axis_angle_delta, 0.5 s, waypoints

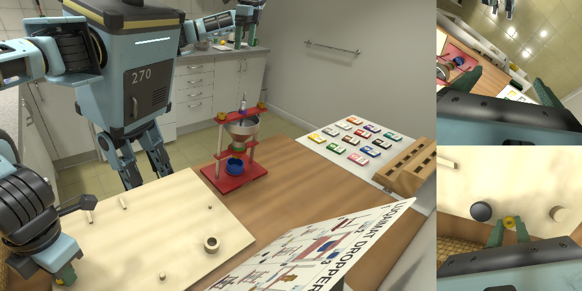R 390 -583 25, 0 0 -100, 100 10 0, 25. L 389 190 349, 0 0 -100, 0 100 0, 110. Base. Camera 730 -638 488, -37 74 -56, 87 49 6

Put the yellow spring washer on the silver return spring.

right position: 1.0 3.1 5.3; rotation: 0.01 -0.04 -1.00 3.3; gripper: 1.9
left position: 0.0 0.0 0.0
base: 0.0 0.0 0.0
